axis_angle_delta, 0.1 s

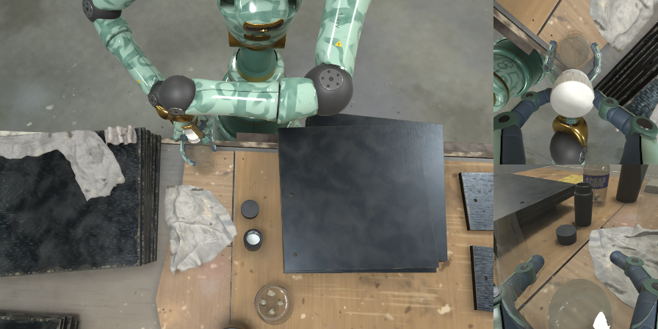R 332 -116 105, 75 61 -27, 63 -77 3, 51, tips 0 -30 96, 0 31 96. L 322 -129 215, 1 0 -100, 62 -78 1, 25, tips 0 16 95, 0 -20 95. Camera 625 4 978, -30 -2 -95, -5 100 0

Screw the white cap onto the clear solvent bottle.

right position: 0.0 0.0 -0.1; rotation: -0.44 0.84 0.33 0.1; gripper: 3.6; thumb: 0.0 1.7 -0.2; index: 0.0 -2.1 -0.3
left position: -0.2 0.0 -0.2; rotation: 0.00 0.00 -1.00 26.5; gripper: 1.0; thumb: 0.0 -3.1 -2.1; index: 0.0 4.4 -4.1
